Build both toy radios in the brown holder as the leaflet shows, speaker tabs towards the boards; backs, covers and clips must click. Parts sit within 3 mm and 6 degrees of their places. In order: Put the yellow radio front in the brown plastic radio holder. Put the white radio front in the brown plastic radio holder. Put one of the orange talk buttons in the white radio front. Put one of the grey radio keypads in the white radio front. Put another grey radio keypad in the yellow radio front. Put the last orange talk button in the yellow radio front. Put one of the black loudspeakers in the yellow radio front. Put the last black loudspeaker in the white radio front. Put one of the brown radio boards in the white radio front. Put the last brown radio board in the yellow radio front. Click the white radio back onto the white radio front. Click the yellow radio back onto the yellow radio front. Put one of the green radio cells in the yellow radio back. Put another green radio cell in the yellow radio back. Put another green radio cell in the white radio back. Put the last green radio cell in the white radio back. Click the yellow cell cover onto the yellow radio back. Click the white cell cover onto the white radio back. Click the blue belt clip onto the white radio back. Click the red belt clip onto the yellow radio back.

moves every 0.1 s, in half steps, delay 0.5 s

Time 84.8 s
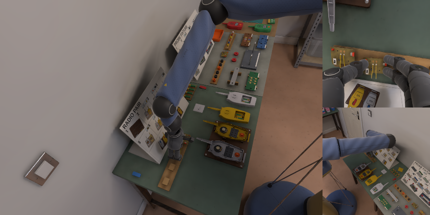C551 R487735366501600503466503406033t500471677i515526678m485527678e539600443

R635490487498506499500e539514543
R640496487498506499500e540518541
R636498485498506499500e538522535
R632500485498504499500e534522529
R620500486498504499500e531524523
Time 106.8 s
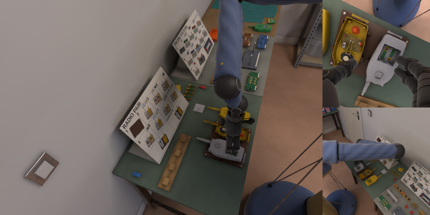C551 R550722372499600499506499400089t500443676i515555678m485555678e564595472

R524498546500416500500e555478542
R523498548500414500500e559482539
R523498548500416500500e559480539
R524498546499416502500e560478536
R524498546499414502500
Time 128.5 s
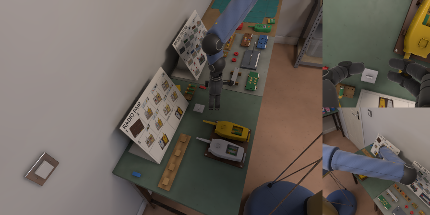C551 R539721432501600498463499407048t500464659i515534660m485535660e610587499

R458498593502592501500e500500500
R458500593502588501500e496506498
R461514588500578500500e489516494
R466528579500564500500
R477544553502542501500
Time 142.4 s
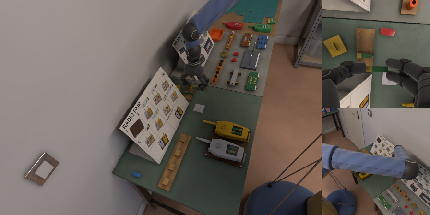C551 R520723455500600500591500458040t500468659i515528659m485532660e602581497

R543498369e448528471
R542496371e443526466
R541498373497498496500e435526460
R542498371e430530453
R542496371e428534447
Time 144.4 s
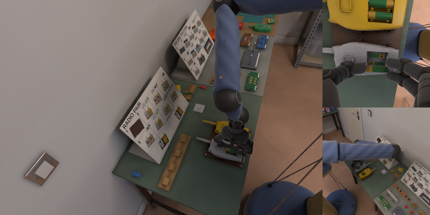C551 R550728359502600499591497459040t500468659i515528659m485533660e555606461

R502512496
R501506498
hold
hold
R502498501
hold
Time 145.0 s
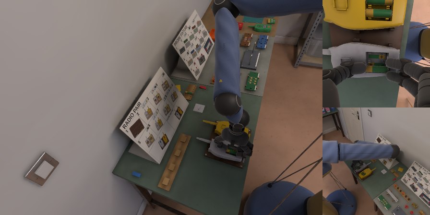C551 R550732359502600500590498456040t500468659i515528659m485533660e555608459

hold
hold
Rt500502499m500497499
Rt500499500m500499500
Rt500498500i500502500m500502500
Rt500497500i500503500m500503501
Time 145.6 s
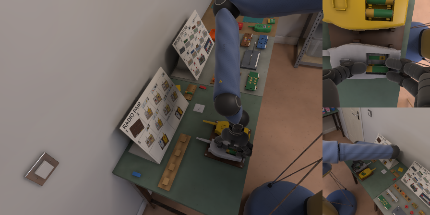C551 R551732359502600500590499456040t500468659i515528659m485533660e555608459

Rt500497500i500505500m500503500
Rm500501500
Ri500503501
hold
hold
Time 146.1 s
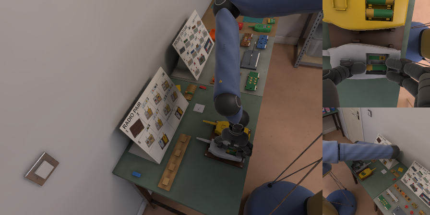C551 R551732359502600500590499456043t500466659i515530659m485534661e555608459

Rm500499499
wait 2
R500476500500502500500i500501500
R498452508500506500500m500501500
R490444533500520500500e522454541
R483456559500538500500e544454559
R478472577502558501500e562466568
R476488585500574500500e576476571
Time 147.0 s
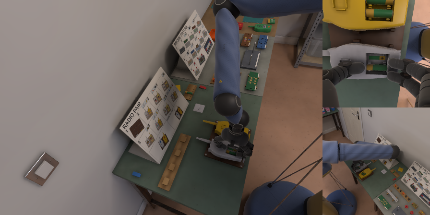C551 R551732359502600500590499456047t500465659i515534660m485534660e555608459

R476496586500584500500
R474496586500588500500
R475496584503590499500
R474498586503590499500e568486547
R475498584502590501500e567484544
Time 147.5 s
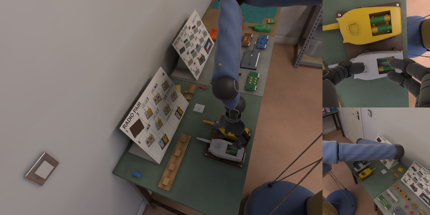C551 R547721373501600500571499429048t500465659i515535660m485535660e566598473

R476498586502588501500e568486542
R476498585502588501500e563492535
R476498585500590500500e559490530
R475496584500590500500
R474496586502590501500
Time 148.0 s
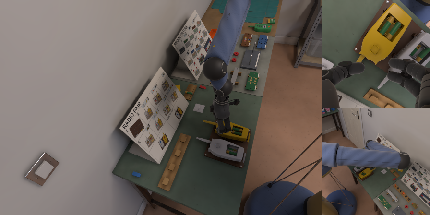C551 R539721396501600499497499400048t500465659i515535660m485535660e584594486

R476498586503590499500
R474496586503588499500e537496515
R474496586502588501500e536494514
R474496586502588501500e532496512
R474498586500582500500e527498509
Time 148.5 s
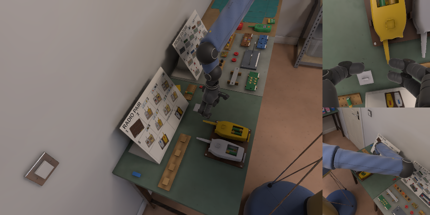C551 R533721419500600499425499434048t500465659i515535660m485535660e599592494

R472496585500570500500e519494507
R462496586502552501500
R450500584502532501500
R439514565502516501500
R435532543
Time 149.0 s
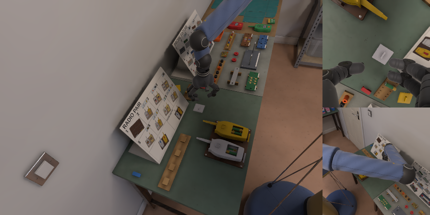C551 R526721442501600500400501508048t500465659i515535660m485535660e607591497

R456546520
R480552508
R498540499
R504524497
R502510496
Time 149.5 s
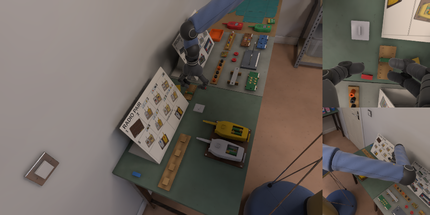C551 R515723461501600499409501541048t500465659i515535660m485535660e606591497

Re495502497
hold
hold
hold
hold
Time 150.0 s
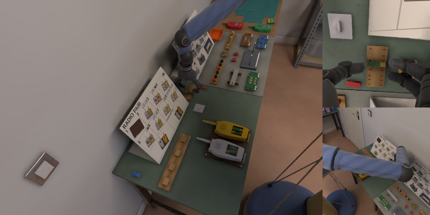C551 R509734465501600500409501542048t500465659i515535660m485535660e600597493

R503494499
hold
R501494498
hold
hold
hold
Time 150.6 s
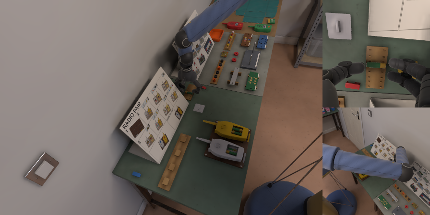C551 R508734464500600500409500541048t500465659i515535660m485535660e600597493

R501512498
R501524498
R502528496
R502520496
R502512496
hold
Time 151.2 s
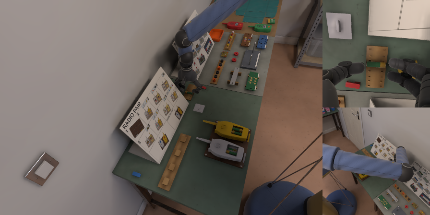C551 R508735465500600500409500541048t500465659i515535660m485535660e599597493

hold
hold
R503496499t500504500i500495500m500495500
hold
Ri500495500m500495500
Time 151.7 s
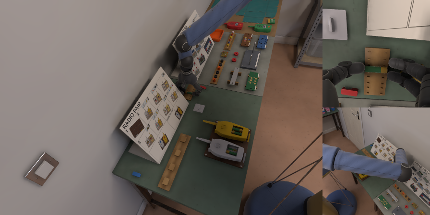C551 R508740464500600500409500541048t500465659i515535660m485535660e598600492

Ri500500499m500501500
Rt500503498i500500499m500499499
Rt500505498i500498499m500497499
R501484498
R501462498m500495499
R510434494e515468515
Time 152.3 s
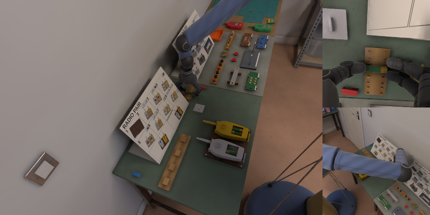C551 R509740465500600500409500541041t500467659i515530660m485532660e599600492

R525412486m500494498e529456522
R548420468500498500500e540464523
R568454443500492500500e538480518
R572484422501480498500e527498509
R554496418501464498500e506506501
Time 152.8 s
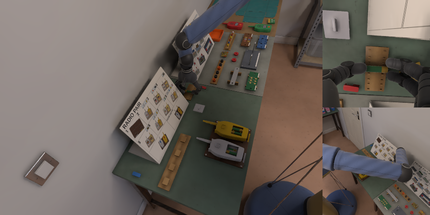C551 R509734464500600500409500541039t500469658i515528659m485533661e601596494

R538500418498444499500e493506496
R530498416498426499500e485502494
R530496416500416500500e480502492
R531496415500412500500e476506490
R530498416500412500500e475504492
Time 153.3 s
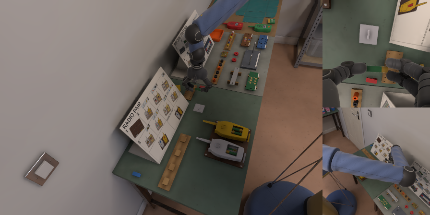C551 R523723450499600501404499528039t500469659i515528659m485533661e609591498

R530496416498410499500e470502489
R529496418498410499500
R527496417500412500500
R530498416500412500500
R527496417498412499500e460506482
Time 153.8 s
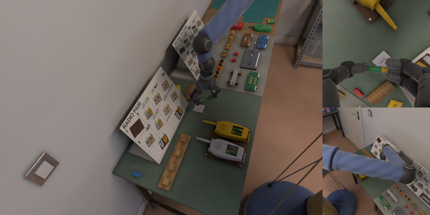C551 R531723429499600500410499456039t500469659i515528659m485533661e603592496

R527496417498410499500e455504479
R527496417497412501500e453506473
R531498415498412499500e449510472
R530496416498410499500e447510468
R530496416498410499500e442510463
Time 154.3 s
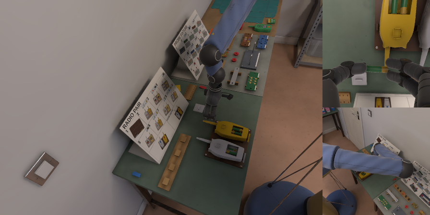C551 R537723410499600499463499407039t500469659i515528659m485533661e595593492

R529496418498412499500e441512458
R529498418498418499500e439514453
R527500417498428499500e437516447
R526506423500446500500
R522516435500464500500
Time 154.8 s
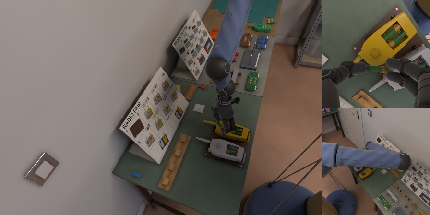C551 R544723389501600498542498409039t500469659i515528659m485533661e581595484

R517520455500480500500
R509520478
R504514493
R503506499
hold
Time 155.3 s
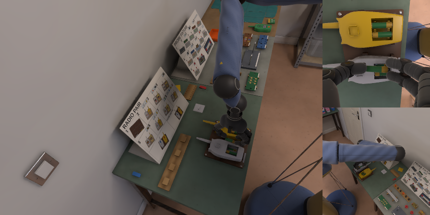C551 R551724368503600498588497452039t500469659i515528659m485533661e563599471

hold
Rt500503499i500499500m500493497
hold
R501498498
R501500498500498500500
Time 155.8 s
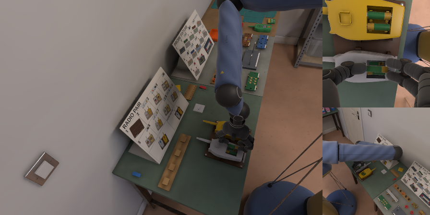C551 R553728364503600498590497457039t500469659i515528659m485533661e560604466

hold
hold
hold
R502506496502498501500
R503514495503496504500
R503516495
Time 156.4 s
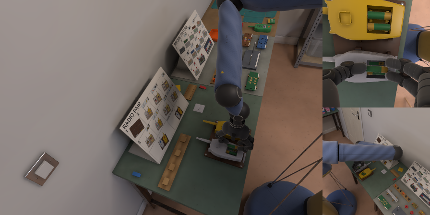C551 R553728364503600498591497458039t500468659i515527659m485533660e560604466

R502512496
R501506498
hold
hold
hold
Rt500502500m500497499
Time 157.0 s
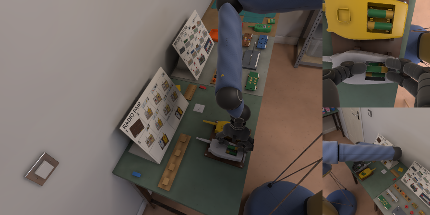C551 R553731364502600499592498460039t500468659i515527659m485533660e560607464

Rt500499500m500499500
Rt500498500i500502500m500502500
Rt500497500i500503500m500503502
Rt500497500i500506501m500503501
Rm500500499
Rm500499499
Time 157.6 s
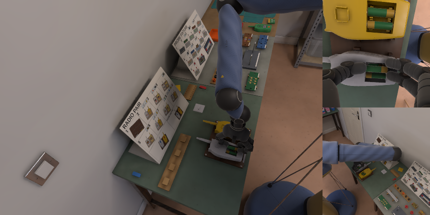C551 R553732364502600499592498460039t500468659i515527659m485532660e560607464

Ri500502500
hold
Ri500501500
hold
hold
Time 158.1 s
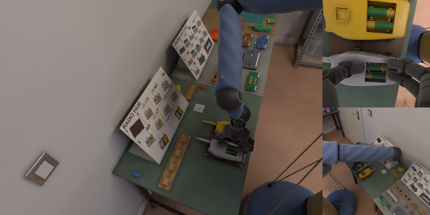C551 R553732364502600499592498460046t500465659i515533660m485534660e560607464

R501484498
R501468498
R501456498
R502452496e491466504
R501460498
R502472496
R501486498
R501492498
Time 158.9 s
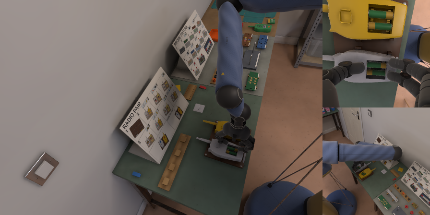C551 R553727364501600499591498460047t500465659i515534660m485534660e559604465

hold
hold
hold
Rt500493507i500507507m500507507
Rt500480515i500524516m500524516
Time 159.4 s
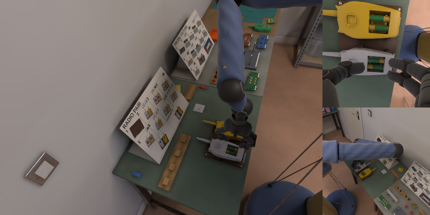C551 R553721364501600499591498460047t500465659i515534660m485534660e558599465

Rt500460518i500543518m500543518
Rt500457511i500546510m500546510
hold
Rt500482497i500513498m500513498
Rt500492498
Ri500501500
R499498502t500505500i500496500m500497500
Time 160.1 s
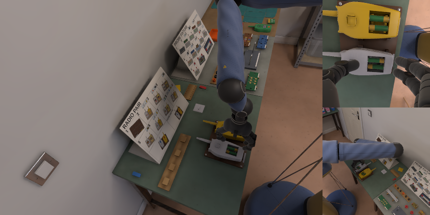C551 R553721364502600499591498460113t500434678i515569679m485569679e557599465

R493498521t500512500i500487500m500488500
R487498547502498501500t500511500m500488500
R480498578502494501500t500509499i500489499m500490499
R473498601501490503500t500507500i500489500m500490500
R469498617499486502500t500506500i500488500m500489500e596460579
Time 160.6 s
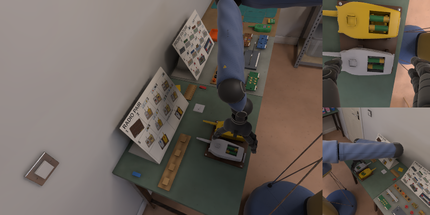C551 R553721364502600499592498460152t500408677i515590678m485590678e558599466

R466498622501484503500t500506500i500487500m500488500e594460571
R463498625501484503500t500507500i500488500m500489500e593462564
R464498626501482503500t500507499i500488500m500489500e592468557
R466496627501482503500t500508499i500488500m500488500e589468550
R464498626502484505500t500508500i500488500m500488500e582472542
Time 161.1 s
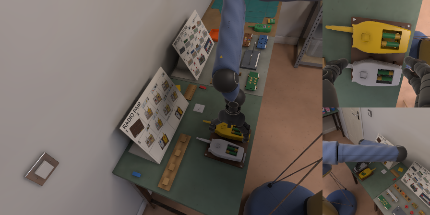C551 R548721379501600500593499463127t500424677i515573678m485574678e569595477

R465498624502484505500t500509500i500488500m500488500e576474537
R465498624501484503500t500510500i500488500m500488500e569480531
R464496626501482503500t500510500i500488500m500488500e560482524
R464498626503482504500t500510500i500489500m500488500e549484519
R459498623502484505500t500512500i500495500m500495500e534484513
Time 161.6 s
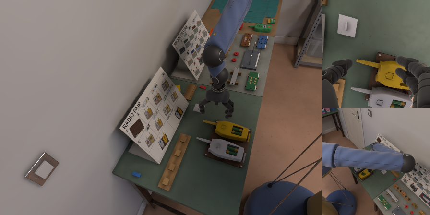C551 R539721413500600500598500478097t500435676i515553678m485556678e592585492

R450498618502488505500t500512500i500496500m500495500
R431496604501492503500t500512500m500496500
R413496590502496501500t500501500m500498500
R393496573502498501500t500503499i500496499m500495499
R387500557t500501500i500501500m500499500e418508467
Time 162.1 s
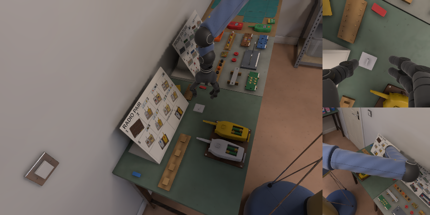C551 R528721449497600500600503496062t500451677i515534678m485536678e609579500

R396514545t500505500i500499500m500498500e410516460
R414530536t500506499i500497499m500497499e422526460
R446546522t500501500i500500501m500500499e443536466
R475548509t500502500i500499500m500499500
R496540500i500502501m500502501
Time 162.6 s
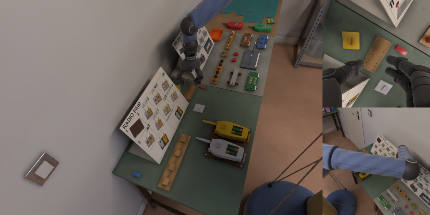C551 R506721474496600499600504501047t500462676i515530678m485531678e598579496

R502526496
R501510494
Ri500501500m500501500
hold
hold
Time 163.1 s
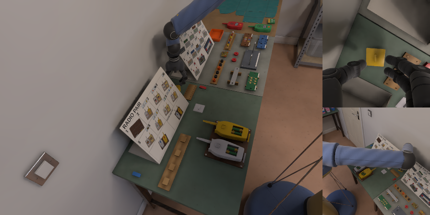C551 R490731482496600500600504501041t500466676i515530678m485530678e585585489

R503508499
R503518499
R501520498
R499514497
hold
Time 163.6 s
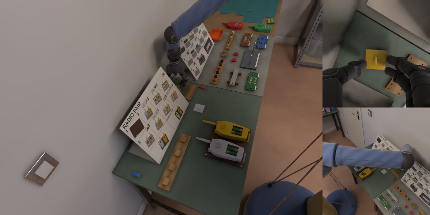C551 R490734481496600500600504501041t500467676i515531678m485531678e584586488

hold
hold
R503498499
hold
hold
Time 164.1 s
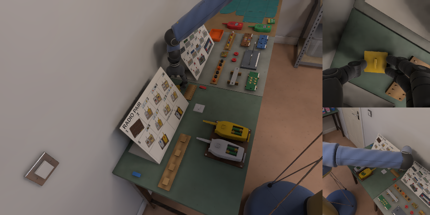C551 R490739482496600500600504501041t500467676i515531678m485531678e583589487

hold
hold
Rt500504500i500495500m500495500
R499496497
Rt500504500i500495500m500495500
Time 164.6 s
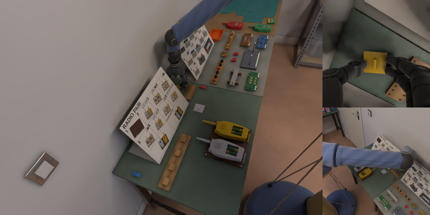C551 R490739482496600500600504501042t500467676i515531678m485531678e583589487

Rt500501500i500499500m500499500
Rt500503499i500498499m500498499
Rt500505499i500496499m500497499
R502484496
R502460496i500497499
R513430493
R536408483
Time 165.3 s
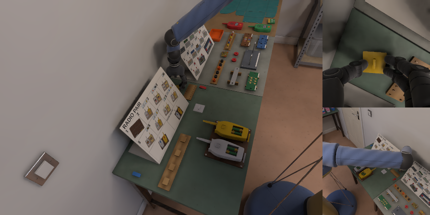C551 R490739482496600500600504501035t500470677i515528678m485527678e583589487

R569416466e562452537
R599446452
R617476439
R622494430
R613498417499504497500e560502520
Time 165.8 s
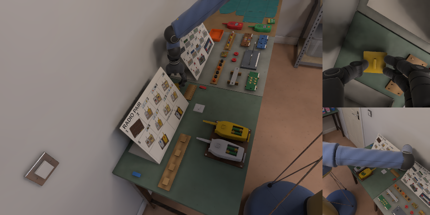C551 R492729481495600501600505501033t500471676i515527678m485527678e590582492

R601498401497512496500e537506510
R585498388498516495500e518510505
R574498378498520495500e495514497
R563498373497520496500e480516492
R561498374497520496500e472518490
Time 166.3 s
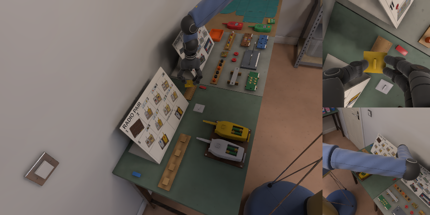C551 R515719469495600501600505501033t500471676i515527678m485527678e607577499

R563496375499520497500
R563496373500520496500
R563496373498522495500
R562496372497522496500e439530471
R562498379497518496500e434528466
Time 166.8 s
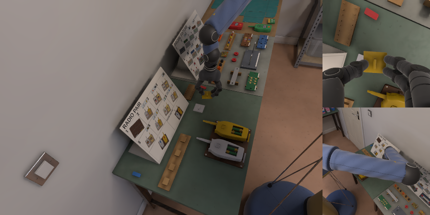C551 R536720441497600501599503486033t500471676i515527678m485527678e611579500

R557500385499516497500
R548506403499512497500
R537514424499508497500
R525520452
R515522476
